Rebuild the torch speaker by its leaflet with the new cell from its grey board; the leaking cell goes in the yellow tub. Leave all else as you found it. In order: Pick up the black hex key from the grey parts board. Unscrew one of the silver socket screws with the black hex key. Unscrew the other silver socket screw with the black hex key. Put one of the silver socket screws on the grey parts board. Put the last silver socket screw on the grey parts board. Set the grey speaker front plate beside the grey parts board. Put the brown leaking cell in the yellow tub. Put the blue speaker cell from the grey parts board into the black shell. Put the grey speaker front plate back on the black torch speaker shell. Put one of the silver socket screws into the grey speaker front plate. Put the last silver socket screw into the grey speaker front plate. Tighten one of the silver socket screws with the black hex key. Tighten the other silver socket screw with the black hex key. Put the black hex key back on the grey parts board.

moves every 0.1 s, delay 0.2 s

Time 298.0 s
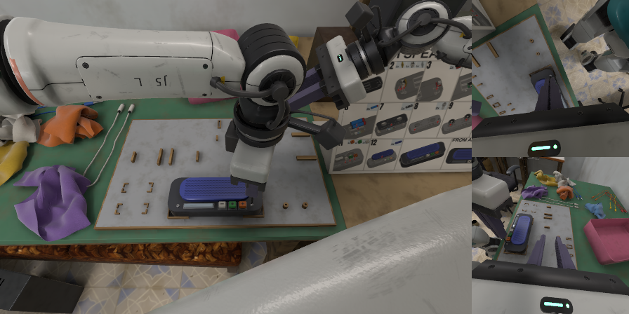C555 R516585343422563504502496600026e625539291 L508602303500600500484500401002e436526284 E479554

L500500499500445500500
L500500499500446500500
L501500499500446500500
L501500500500445500500
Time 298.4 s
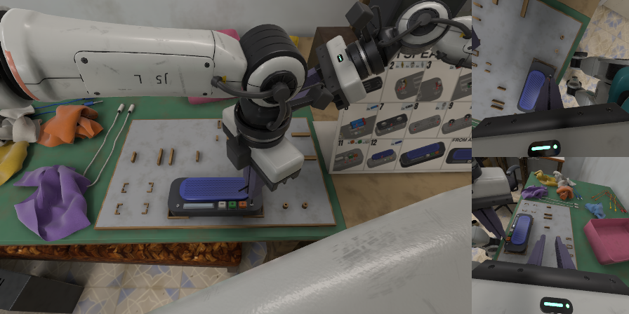C555 R516585343422563504502496600026e625539291 L508602303500600500562500421002e437523283 E479554

L501500500500445500500
L501500500500446500500
L501500500500446500500
L501499500500445500500
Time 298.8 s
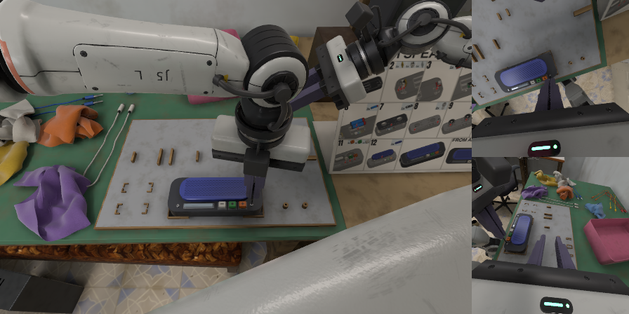C555 R516585343422563504502496600026e625539291 L509602303500600500600500492002e437521283 E479554

L501500500500445500500
L500500501500446500500
L500500501500448500500
L500503501500460500500
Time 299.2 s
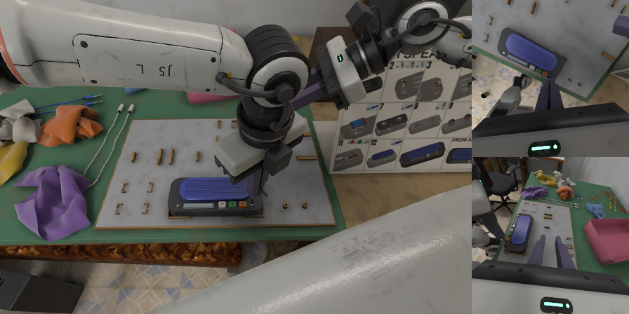C555 R516585343422563504502496600026e625539291 L509602303500600500574500567002e439517282 E479554

L500506500500474500500
L501504500500487500500
hold
L500501500
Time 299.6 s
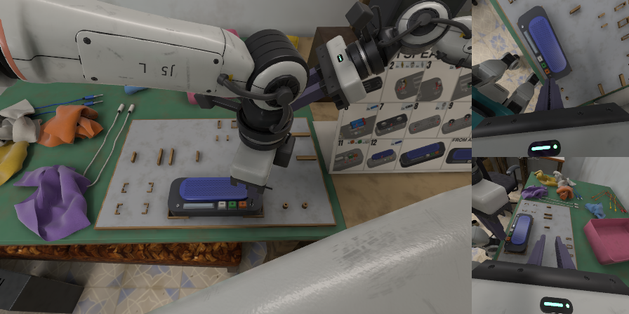C555 R516585343422563504502496600026e625539291 L509604303500600500530500595002e440515282 E479554

hold
L500501500500504500500
L500501500500523500500
L500501500500543500500
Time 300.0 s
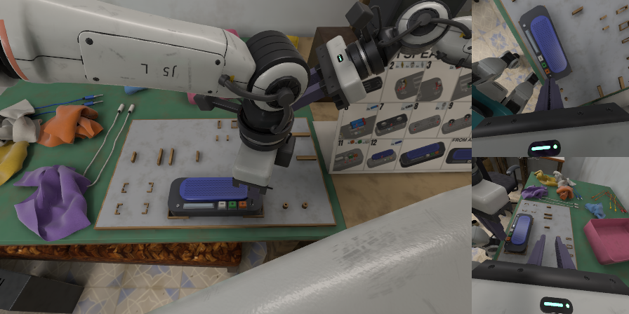C555 R516585343422563504502496600026e625539291 L509604303500600500530500596002e440515282 E479554

L499501500500553500500
L499501500500555500500
L499501500500555500500
L499501500500555500500
